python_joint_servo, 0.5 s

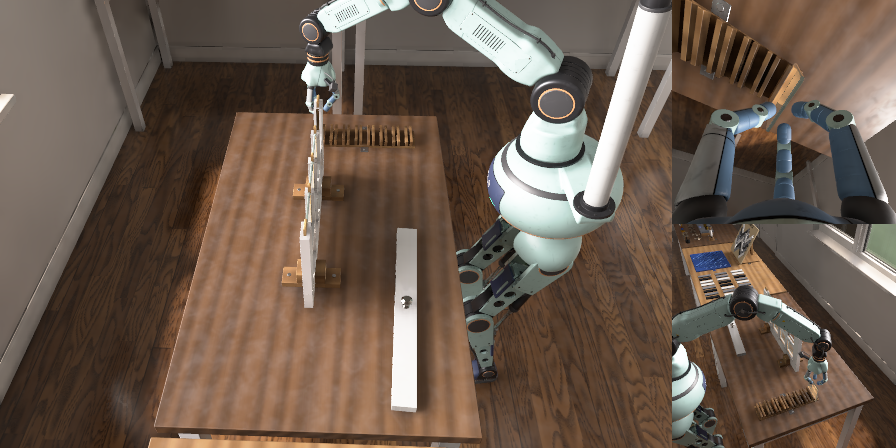R joints 25 50 70 3 56 -26, 561 -261 116, 0 1 -100, 100 -1 0, 22, tips 0 -19 147, 17 9 147, -16 9 146. Torso joints 303. Base. Camera 483 1149 1097, 1 -69 -72, -100 -2 0
arm.servo_j([0.431, 0.871, 1.214, 0.059, 0.969, -0.454])
arm.gripper.move(0.022)
arm.move_thumb(0.000, -0.019, 0.147)
arm.move_index(0.017, 0.009, 0.147)
arm.move_middle(-0.016, 0.009, 0.146)
torso.move(0.303)
base.move(0.000, 0.000, 0.000)

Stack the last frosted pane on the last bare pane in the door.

arm.servo_j([0.429, 0.882, 1.223, 0.052, 0.943, -0.442])
arm.move_index(0.016, 0.009, 0.147)
